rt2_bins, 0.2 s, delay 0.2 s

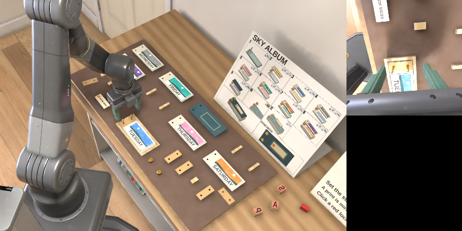R 410 -127 70, 0 0 -100, 71 -71 0, 73. Base. Camera -429 -420 1208, 59 9 -80, 15 -99 0

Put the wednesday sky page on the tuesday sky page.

0 165 130 133 128 128 128 87 128 128 128
